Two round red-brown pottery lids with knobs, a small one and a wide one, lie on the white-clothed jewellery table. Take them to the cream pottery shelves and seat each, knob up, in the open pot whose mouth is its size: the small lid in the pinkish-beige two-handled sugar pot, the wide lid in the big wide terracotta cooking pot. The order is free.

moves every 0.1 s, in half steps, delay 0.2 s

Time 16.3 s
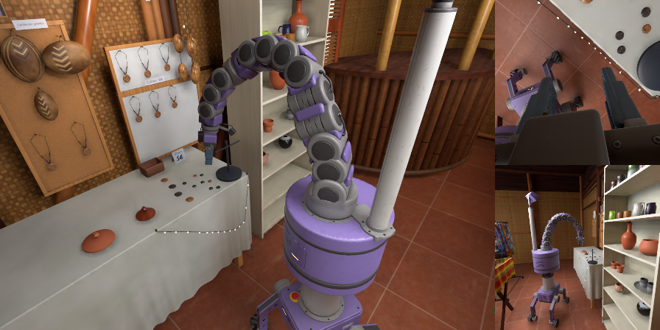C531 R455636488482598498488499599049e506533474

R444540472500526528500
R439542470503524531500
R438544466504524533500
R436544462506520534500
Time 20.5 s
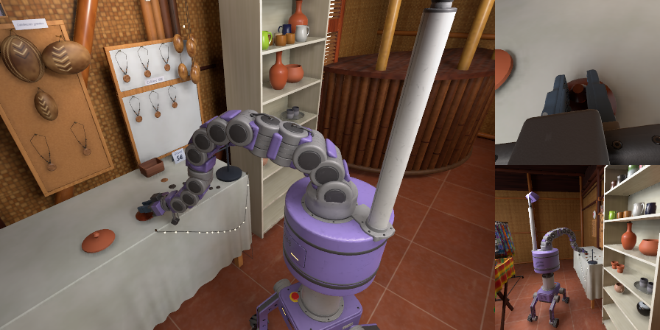C531 R381679469409534525526500597022e460602449

R512456487
R529452470500496500500
R547460448501492502500
R564476431500490500500
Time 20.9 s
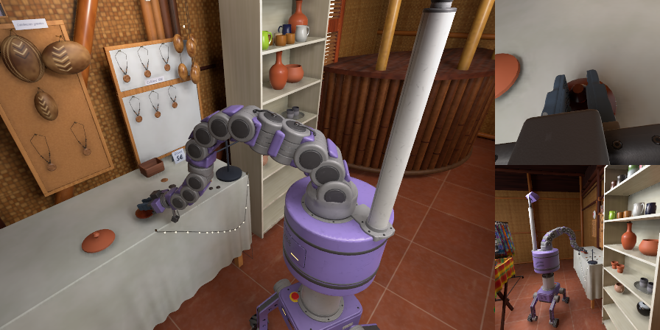C531 R383673467409535524526500597022e461597449

R570486420501488502500
R573488417501488502500
R575490416500488500500
R577490415500486500500
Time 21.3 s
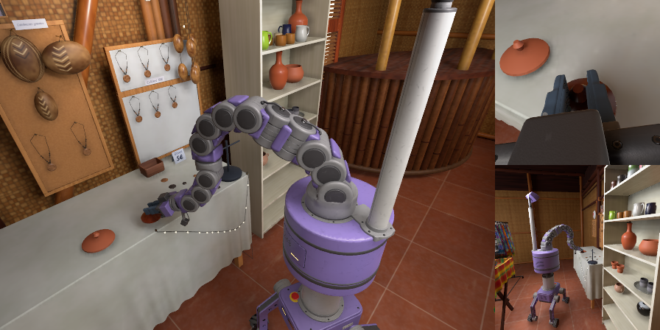C531 R397668452408534518519500598022e466590444

R571490422499488503500
R567490428499488503500
R554492439501490502500
R539494455500494500500
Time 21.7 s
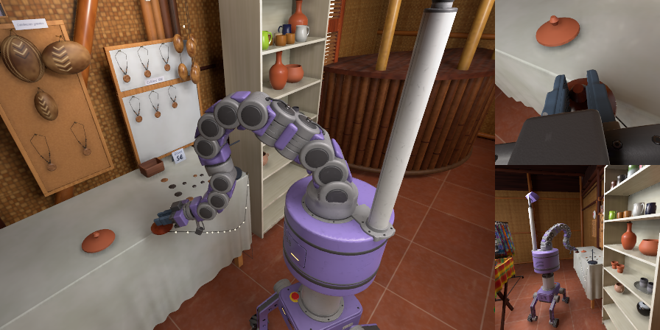C531 R412667435407534510510500599022e471588435

R522496473500496500500
R511498489
R505498496
hold
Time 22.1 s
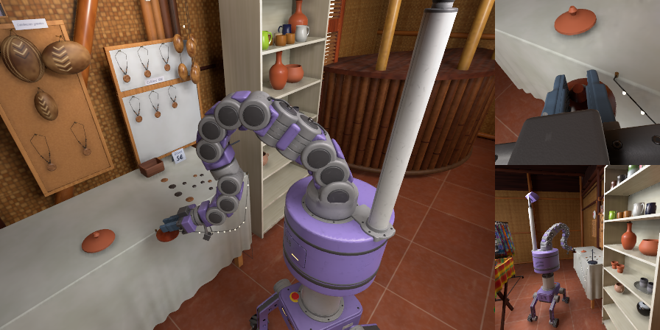C531 R419666427406535506506500600022e473588429

hold
B499499500
B495496500
B489493500
B482489500
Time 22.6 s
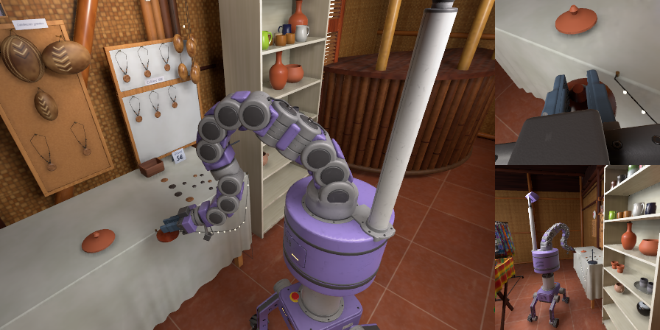C531 R419667427406535506506500600022e473588429

B476485500
B471481500
B466477500
B461475500
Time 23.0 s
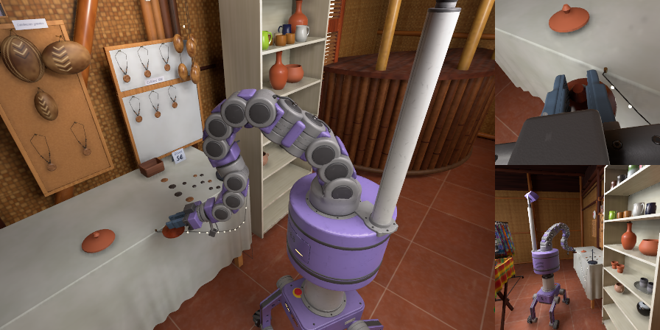C531 R424666433406534506506500600022e478588436

B456472500
B452469500
B449467500
B445465499
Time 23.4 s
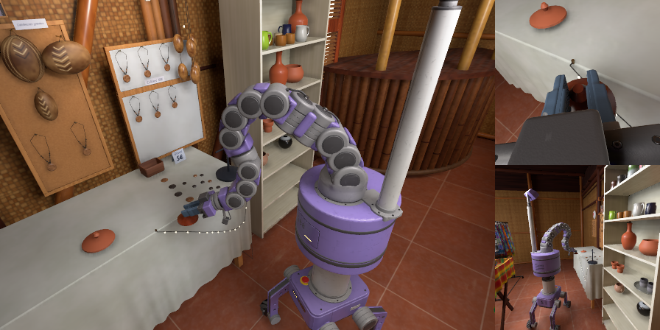C531 R435666449406534506506500600022e490588452

B443463499
B440462500
B439461500
B438460500
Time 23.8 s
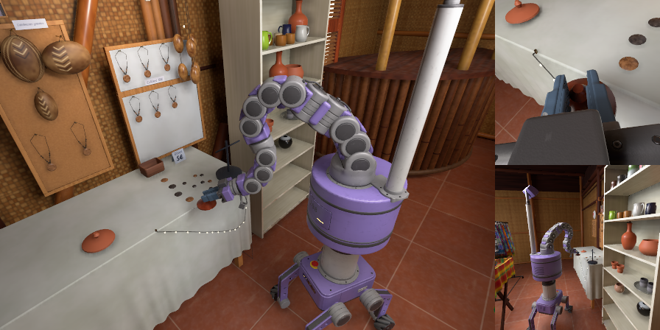C531 R452666472406534506506500600022e506588475

B438460500
B439461500
B440461500
B442462500
